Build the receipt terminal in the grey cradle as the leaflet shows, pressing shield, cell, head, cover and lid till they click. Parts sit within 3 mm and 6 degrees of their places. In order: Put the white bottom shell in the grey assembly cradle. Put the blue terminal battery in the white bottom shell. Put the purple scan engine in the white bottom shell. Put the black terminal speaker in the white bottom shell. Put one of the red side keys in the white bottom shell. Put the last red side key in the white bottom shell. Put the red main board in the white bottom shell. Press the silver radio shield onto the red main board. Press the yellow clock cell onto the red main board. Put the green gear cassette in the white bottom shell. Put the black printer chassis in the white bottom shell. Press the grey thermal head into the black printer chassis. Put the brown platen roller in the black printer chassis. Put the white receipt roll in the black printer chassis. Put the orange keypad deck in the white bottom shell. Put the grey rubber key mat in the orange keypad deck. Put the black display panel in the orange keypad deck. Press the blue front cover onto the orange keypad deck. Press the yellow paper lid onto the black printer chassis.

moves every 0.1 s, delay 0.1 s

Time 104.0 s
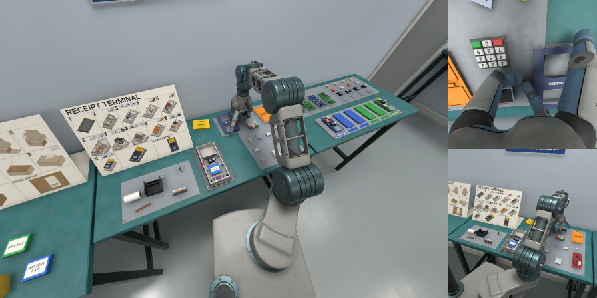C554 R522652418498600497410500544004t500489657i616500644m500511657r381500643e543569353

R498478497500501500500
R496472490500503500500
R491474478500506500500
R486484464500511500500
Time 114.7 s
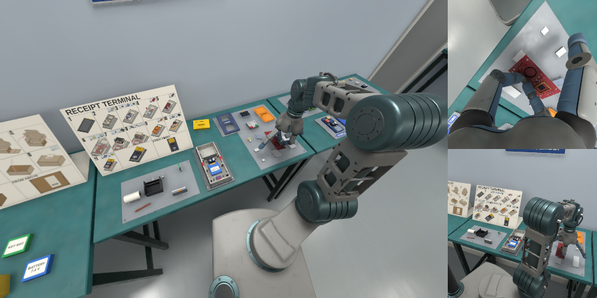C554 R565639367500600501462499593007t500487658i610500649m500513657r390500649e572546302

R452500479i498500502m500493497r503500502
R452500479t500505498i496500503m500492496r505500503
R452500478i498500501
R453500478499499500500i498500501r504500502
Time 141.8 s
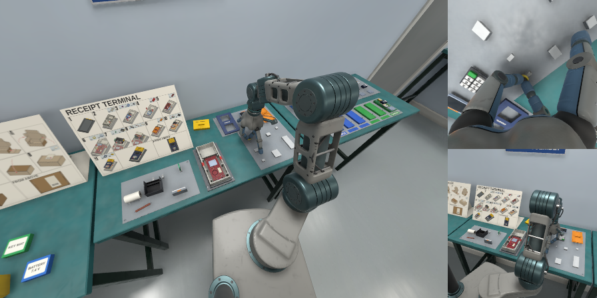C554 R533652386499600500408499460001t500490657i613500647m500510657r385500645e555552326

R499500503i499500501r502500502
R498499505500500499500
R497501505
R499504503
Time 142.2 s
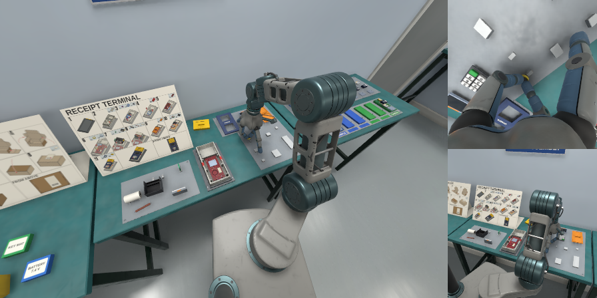C554 R532652387500600500409500460001t500490657i612500648m500510658r387500647e554552327

hold
hold
R500501500
hold
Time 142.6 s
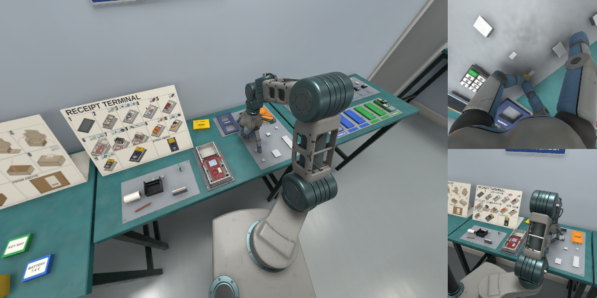C554 R532653387500600500408500460000t500491657i612500648m500510658r387500647e553553328

Rr501500501
Rt500501499i503500498m500498498r498500498
Rt500497500i508500494m500503499r492500494
Rt500494500i511500491m500506500r489500491
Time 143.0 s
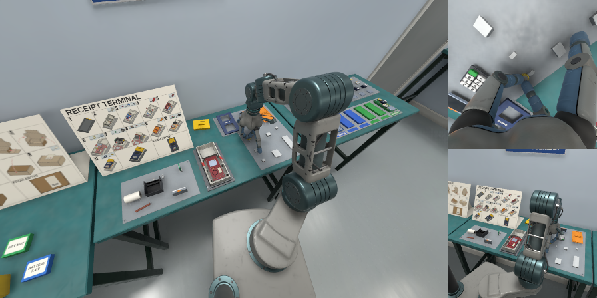C554 R532653387500600500408500460001t500490657i613500647m500510657r387500647e553553328

Rt500494501i509500492m500506501r491500492
hold
hold
hold
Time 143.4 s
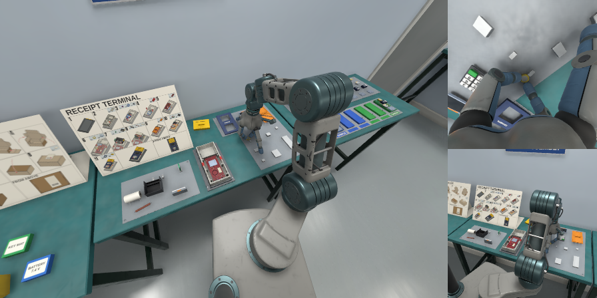C554 R532653387500600500408500460012t500484658i623500639m500515657r377500639e553553328

R500491500
R500483500500501500500
R500482501500506500500
R500486502500512500500
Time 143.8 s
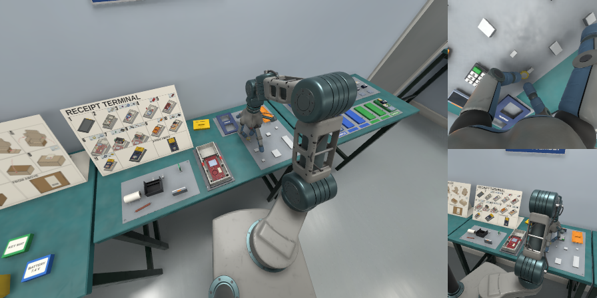C554 R532648387500600500408500461013t500484658i624500638m500516658r376500638e554552327

R500492502500515500500
R499497502500514500500
R500500501500510500500
R500501501500506500500
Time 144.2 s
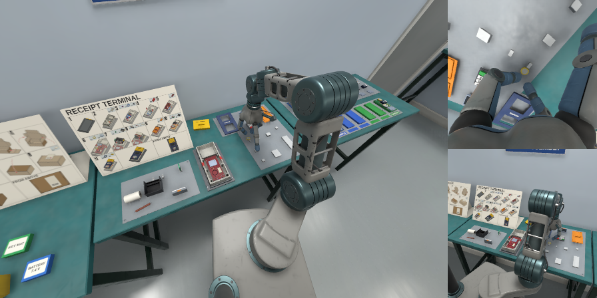C554 R532645388500600500402500480013t500484658i624500638m500516658r376500638e554551326

R500500500500503500500
hold
R500500500
hold
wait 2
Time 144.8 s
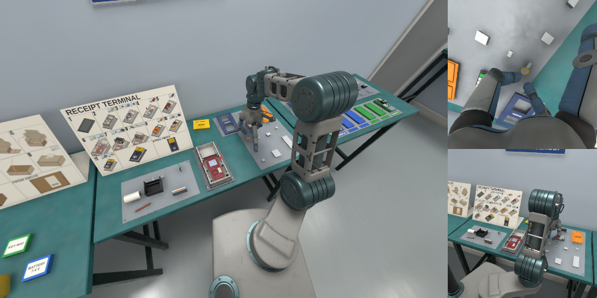C554 R532645388500600500401500484013t500484658i624500638m500516658r376500638e554551326

hold
R501505497e504503500
R502510494
R502513494500501500500
R501513496
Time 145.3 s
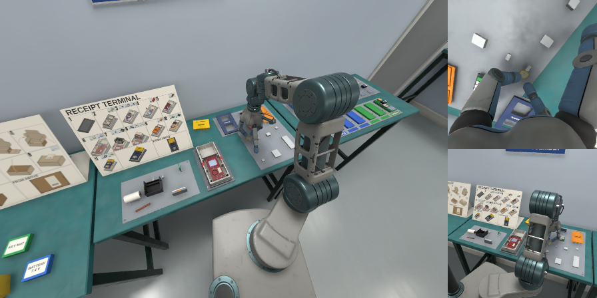C554 R532648387500600500401500485013t500484658i624500638m500516658r376500638e554552326

R501512498
R501509499
hold
hold
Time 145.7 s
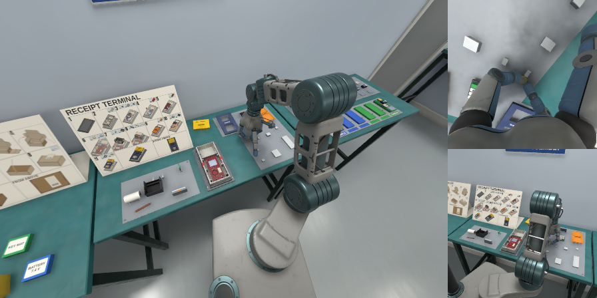C554 R533653386500600500401500485013t500484658i624500638m500516658r376500638e554552327

Rt500505500m500495500
R500500500
Rt500506500m500494500
Rt500503499m500496498r500500501
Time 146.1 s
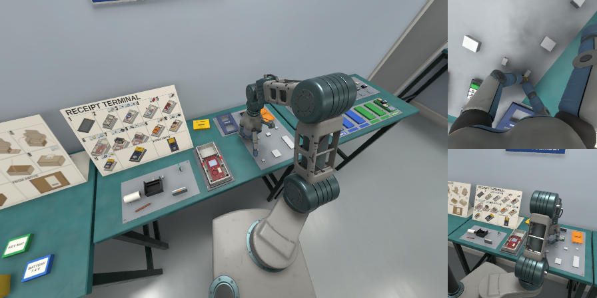C554 R532653386500600500401500485007t500487658i624500638m500513658r376500638e554552327

Rt500504498i498500502m500494497r502500502
Rt500504498i497500503r505500504
Ri496500504m500495498r507500506
Ri495500504r506500505
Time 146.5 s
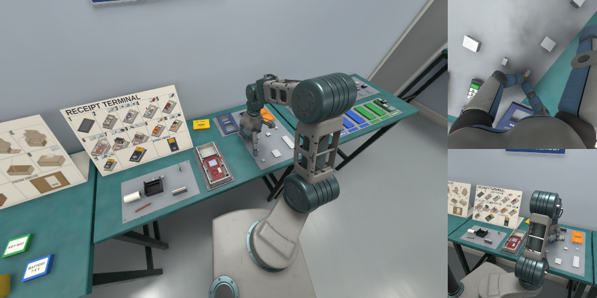C554 R532653386500600500401500485002t500490657i622500640m500510657r379500641e554552327

Ri493500505r505500504
R500499499i493500505r506500504
R500492500
R500482499
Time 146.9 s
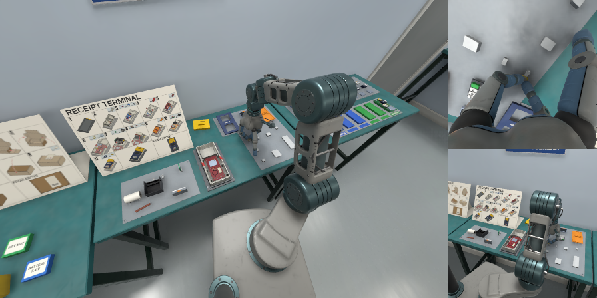C554 R532653386500600500401500485001t500491657i615500645m500511658r385500645e554552327

R496473495500503500500i498500502r502500501
R492471490500507500500
R486478483500512500500
R481488477499517500500
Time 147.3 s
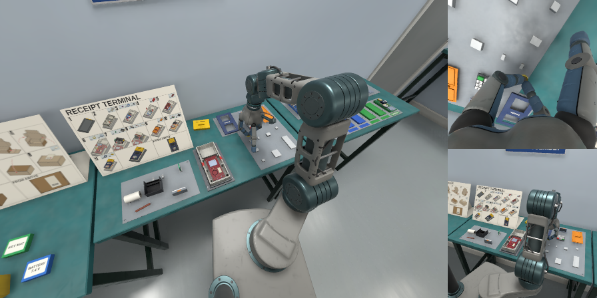C554 R531643384500600500400500490001t500491657i612500647m500511658r389500647e555550322

R479495474499519500500
R479499474500519500500
R479500474500519500500
R479500473499518501500
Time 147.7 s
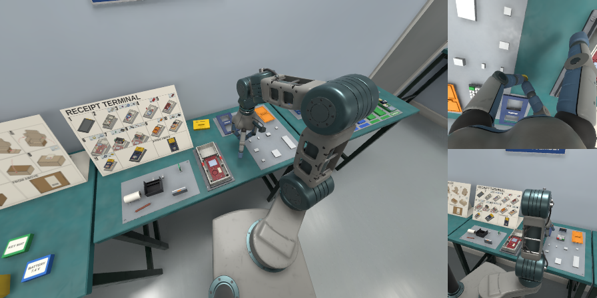C554 R521639372501600501402500520001t500491657i612500648m500511658r389500648e555547315

R479500474499518501500
R479499474499519500500
R479500474500519500500
R479500474500519500500
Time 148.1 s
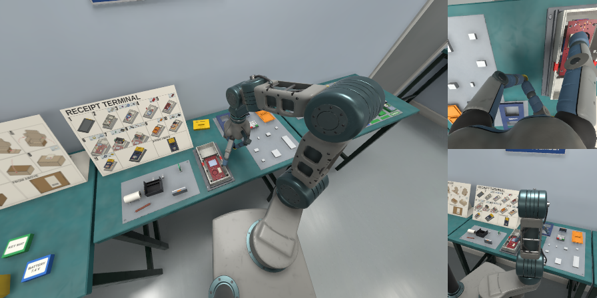C554 R512639361500600500411500547001t500491657i612500648m500511658r389500648e554546310

R479500474499519500500
R479500473499519500500
R479500473499519501500
R479499474500519501500
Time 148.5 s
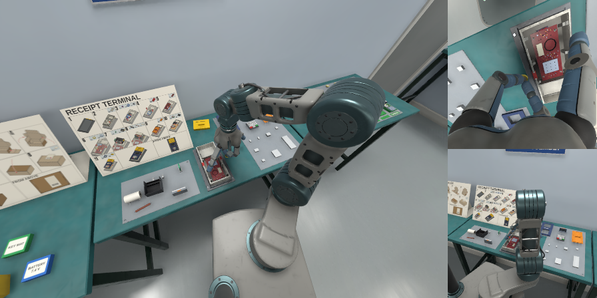C554 R503639349501600500428500570001t500491657i612500648m500511658r389500648e554545307

R479500474500519500500
R479501474499518500500
R481503476499517500500
R484506479499515500500
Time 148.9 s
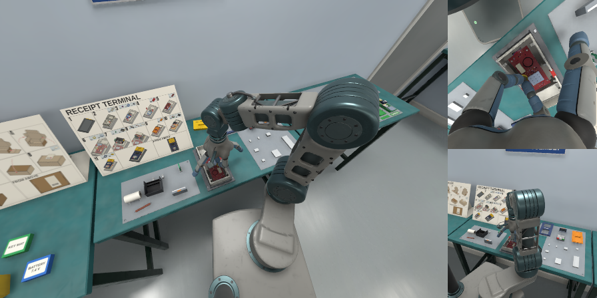C554 R494640338500600500450500586001t500491657i612500648m500511658r389500648e552545306

R489510486500510500500
R495512494500505501500
R499509499
hold
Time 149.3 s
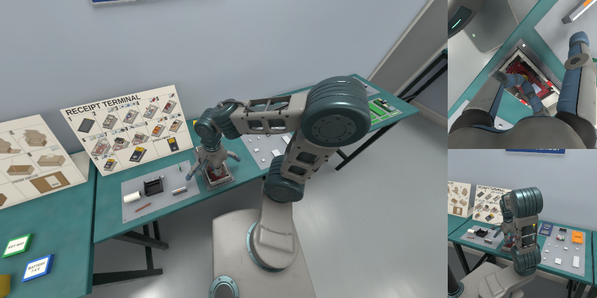C554 R490643333500600500461500592001t500491657i612500648m500511658r389500648e549545307

R500500500
hold
R500500500
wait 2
R500501500
R501502500
R502503500
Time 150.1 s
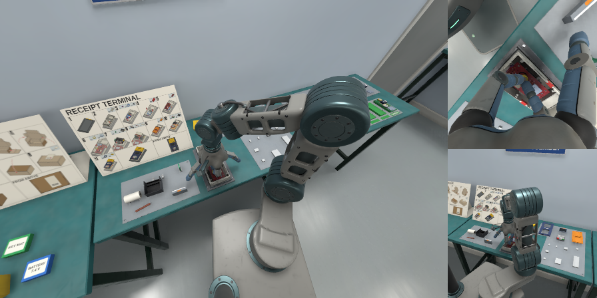C554 R490644333500600500461500592001t500491657i612500648m500511658r389500648e549545307

R502503500
R501504500
R501504500
R500503500
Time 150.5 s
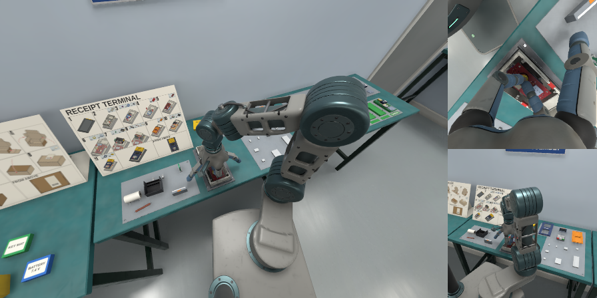C554 R491646333500600500461500592001t500491657i612500648m500511658r389500648e548545307

hold
hold
R500502500
R500504500
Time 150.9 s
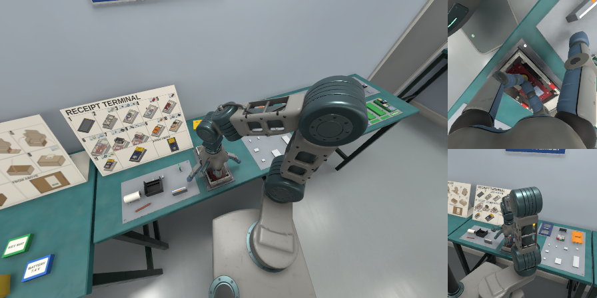C554 R491647333500600500461500592001t500491657i612500648m500511658r389500648e548545307

R500505500
R500506500
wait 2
R500503500
R500500500t500503499
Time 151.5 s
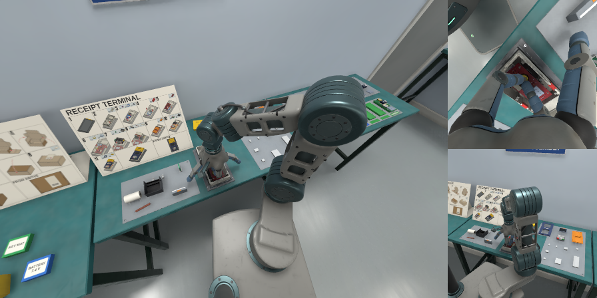C554 R491647333499600500461500592001t500490657i612500648m500510657r389500648e548545308

R500499500t500501499i503500498m500497498r497500499
Rt500497500i508500494m500502500r494500496
Rt500494500i511500491m500505500r491500493
Rt500494500i509500492m500506500r490500492
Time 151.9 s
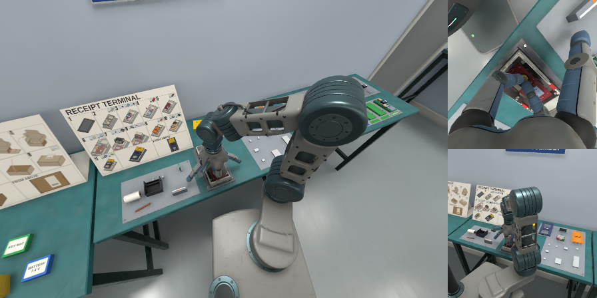C554 R491647333500600500461500592002t500490657i615500646m500510657r386500646e548545308

hold
Rm500502500
hold
hold
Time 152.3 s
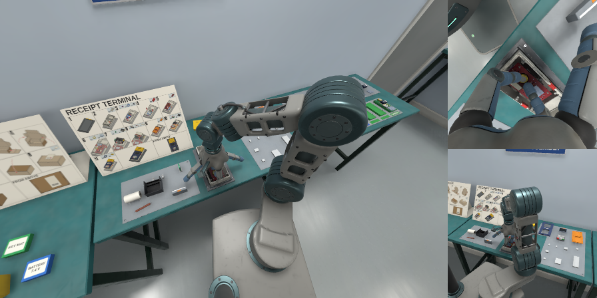C554 R491647333500600500461500592013t500484657i624500638m500516657r376500638e548545308

R501492500
R498484500
R486481503
R472483506
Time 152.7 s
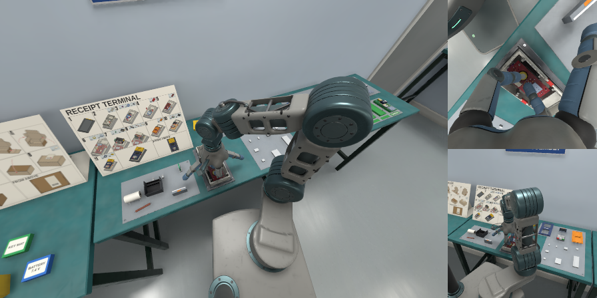C554 R490642333500600500461500592013t500484657i624500638m500516657r376500638e549545307

R460490509
R454496510
R451500511
R451500510
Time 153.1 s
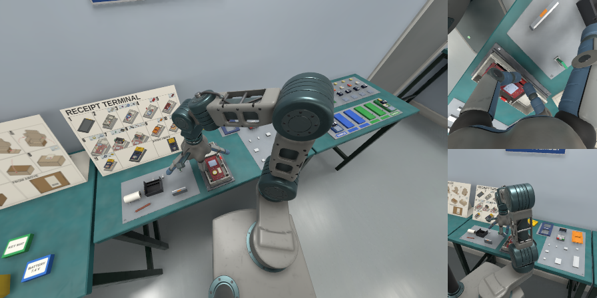C554 R473638337500600500461501592013t500484657i624500638m500516657r376500638e537546311

R456500509
R462500508
R472500506
R482500504
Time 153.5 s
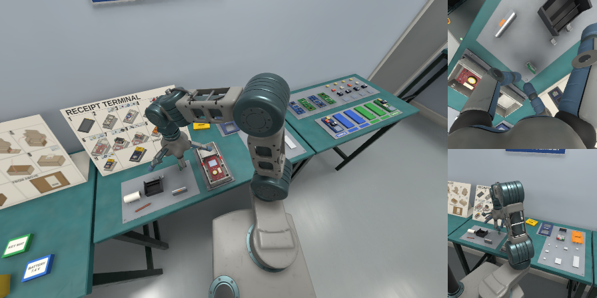C554 R456638340500600499461501592013t500484657i624500638m500516657r376500638e519548316

R491500502
R497500501
hold
R500500500500500500500
hold
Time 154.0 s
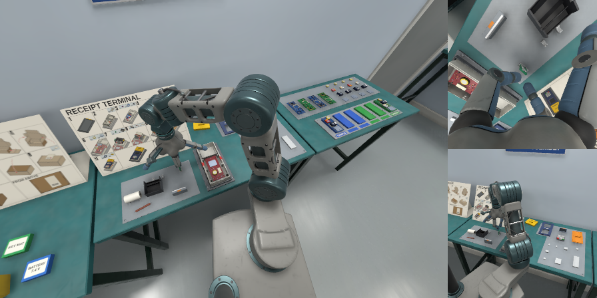C554 R451639342500600500461500592013t500484657i624500638m500516657r376500638e515550317

hold
R501500500
hold
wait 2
R499505499
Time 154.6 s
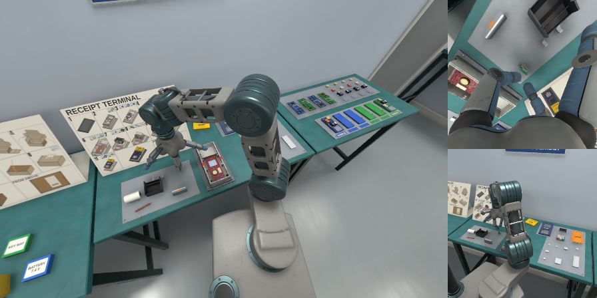C554 R451639342500600500461500592013t500484657i624500638m500516657r376500638e515550317

R498510497
R497513497e496505502
R498513498
R500511499
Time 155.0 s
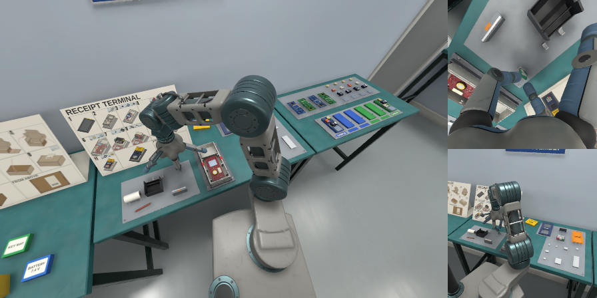C554 R451642341500600500461500592013t500484657i624500638m500516657r376500638e513550317

R500508500
R500504500
hold
hold
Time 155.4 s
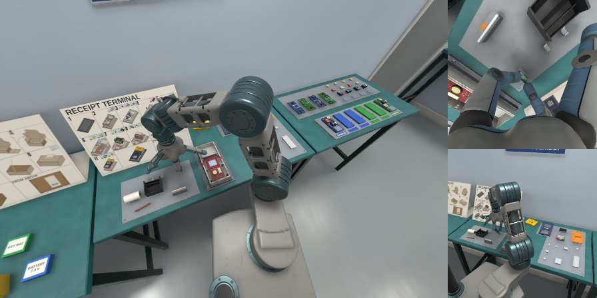C554 R450646340500600500461500592013t500484657i624500638m500516657r376500638e512551318

R500500500t500504500m500496500
hold
Rt500504500m500496500
Rt500504500m500496500
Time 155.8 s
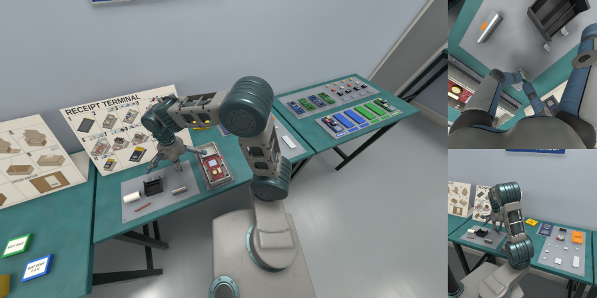C554 R450645341500600500461500592007t500487657i624500638m500513657r376500638e512551318

Rt500504500m500496500
Rt500502499i499500501m500497498
Rt500502498i497500503m500496497r503500503
Ri495500504r505500504
Ri494500505r505500504
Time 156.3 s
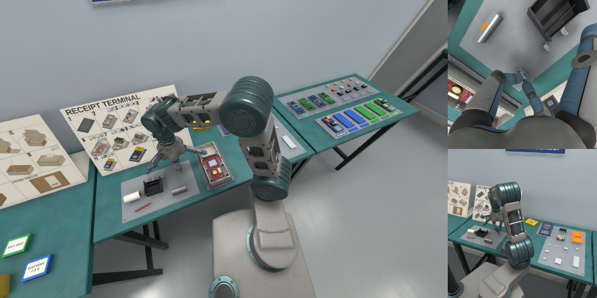C554 R450645341500600500461500592005t500488658i624500638m500512658r376500638e512551318

Ri494500505r505500504
Rr507500505
R500499500i495500504
R500491500
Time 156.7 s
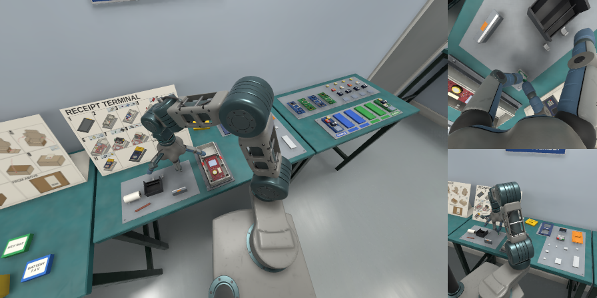C554 R450645341500600500461500592005t500488657i616500644m500512657r383500644e512551318

R501482501i496500503r503500502
R506473504
R513471509
R526478518
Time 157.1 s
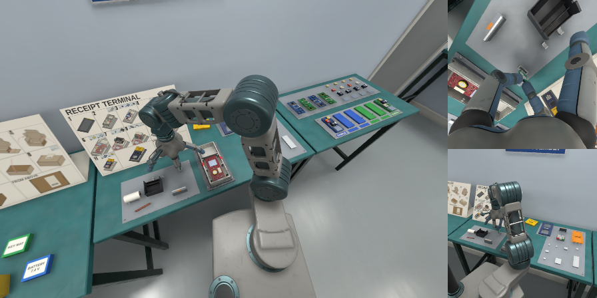C554 R451638341500600500461500592005t500488657i612500648m500512657r388500647e515550317

R537488525
R541496528
R537501525
R525505517
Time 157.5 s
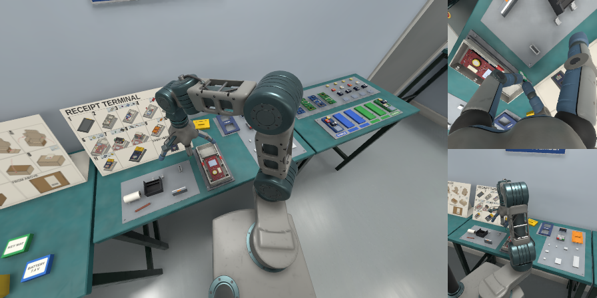C554 R465632351500600500461500592005t500488657i611500648m500512657r388500648e526548317

R514508509
R506506504
hold
hold
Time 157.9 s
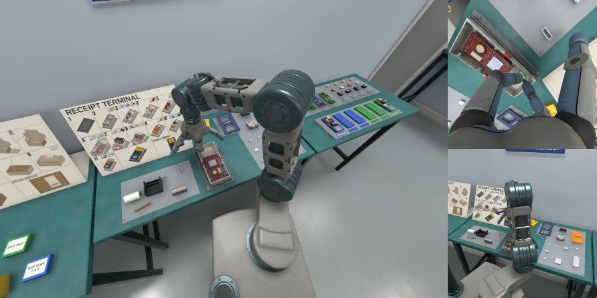C554 R473635356500600500461500592005t500488657i611500648m500512657r388500648e530548318

hold
hold
R500500500
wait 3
R500501500
R501503500
R501505500
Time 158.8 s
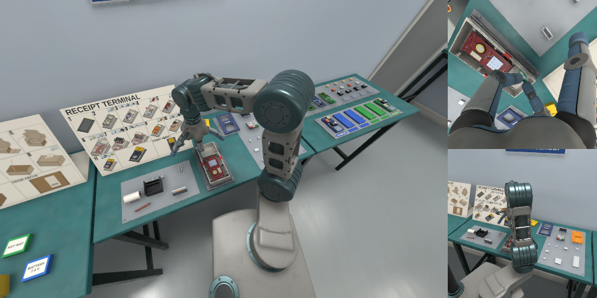C554 R473635356500600500461500592005t500488657i611500648m500512657r388500648e530548318

R501505500
R500505500
R500505500
R500505500
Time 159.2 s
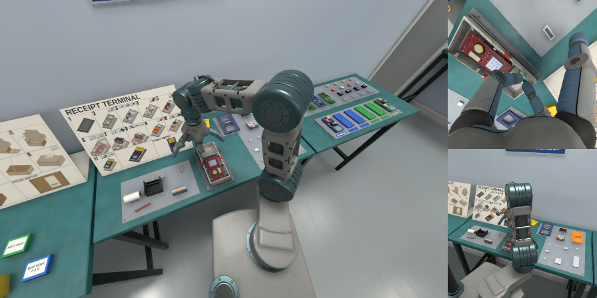C554 R473637356500600500461500592005t500488657i611500648m500512657r388500648e529548318

R500505500
R500505500
R500505500
R500505500
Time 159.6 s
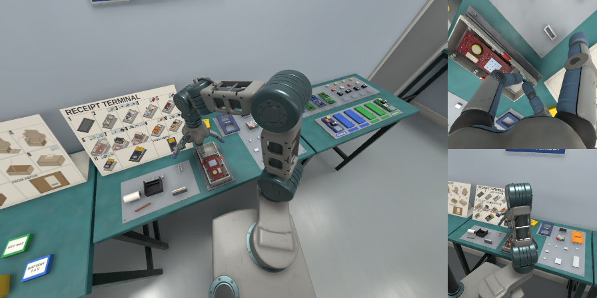C554 R473639356500600500461500592005t500488657i611500648m500512657r388500648e529548319

R500505500
R501505500
R501505500
R500503500
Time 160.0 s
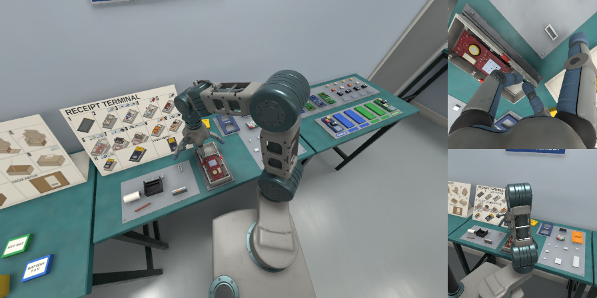C554 R473641356500600500461500592005t500488657i611500648m500512657r388500648e528548319

hold
R500500500
hold
hold
Rt500502499i501500499m500497498r499500500
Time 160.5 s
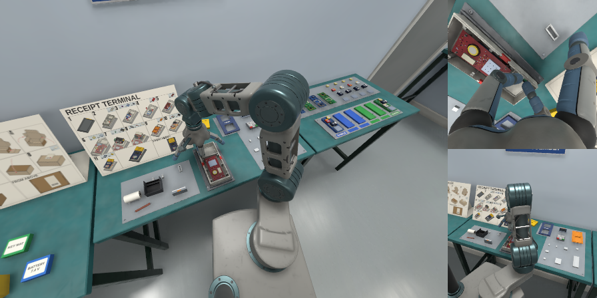C554 R473642356500600500461500592005t500488657i611500648m500512657r388500648e528548319

Rt500499499i506500496m500500499r494500496
Rt500497500i511500491m500503500r490500492
Rt500496501i511500491m500504501r490500491
Rt500497501r493500494
hold
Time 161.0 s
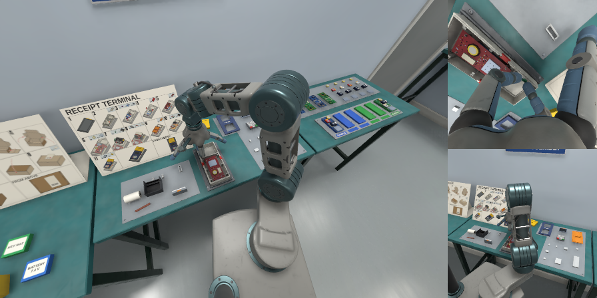C554 R473642356500600500461500592011t500485657i622500640m500515657r378500640e528548319

hold
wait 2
R500498500
R500497500
R500497500
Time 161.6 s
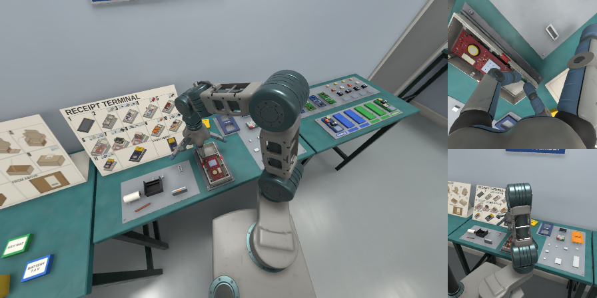C554 R473642356500600500461500592013t500484658i624500638m500516658r376500638e528548319

R500499500
hold
hold
Rt500496501i499500501m500504501r501500501
Rt500478507i492500507m500523507r508500507
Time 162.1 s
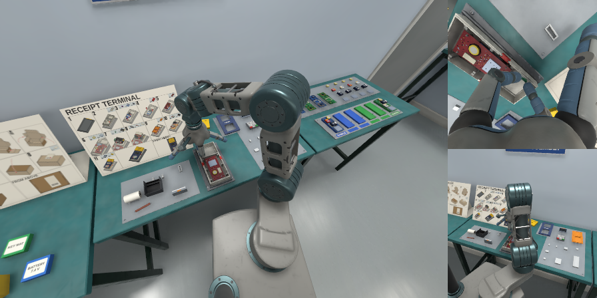C554 R473641356500600500461500592013t500484658i624500638m500516658r376500638e528548319

Rt500450507i481500514m500550507r519500514
Rt500439500i474500516m500566500r526500516
Rt500448492i477500512m500556493r523500512
Rm500533492r514500507
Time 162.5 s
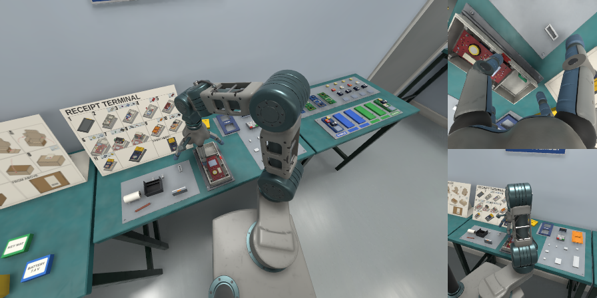C554 R473641356500600500461500592126t500426664i603500653m500571664r397500653e528548319

Ri494500503
Rt500496499
hold
R499498499500501500500t500501500i498500500m500500499r501500500
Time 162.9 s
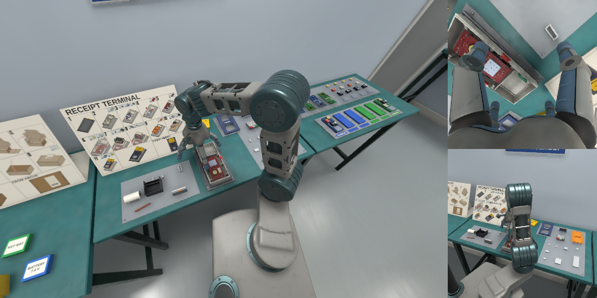C554 R473641356500600500461500592161t500407657i594500657m500593658r406500657e528548319

R498494497500503500500r501500500
R494492495500506500500t500502501i497500501m500498501r503500501
R490494491500509500500t500504501i494500502m500494502r506500502
R487497489500512500500t500505500i495500500m500495500r505500500
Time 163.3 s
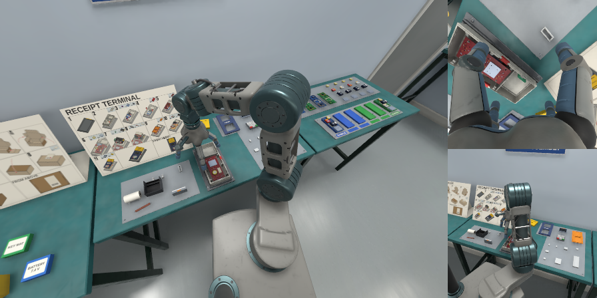C554 R471639354500600500468500595161t500408658i591500658m500592658r408500658e528548318

R486499488500514500500i497500499
R485499487500515500500t500501500i499500500m500499500
R485499487500515500500t500503501i496500501m500496501r504500501
R486500487500515500500t500504500i496500500m500496500r503500500
